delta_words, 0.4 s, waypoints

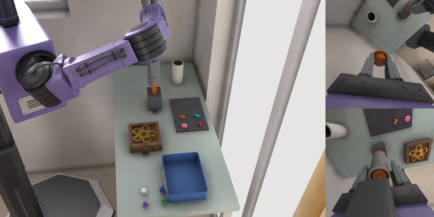R -31 783 1121, 0 100 0, 10 0 -100, 61. L -50 643 1340, 0 100 0, -78 0 -63, 31. Base. Camera 980, 0 66 75, 100 -1 0

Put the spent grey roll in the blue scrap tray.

R right 0 close 5 L right 0 close 31 B500500500
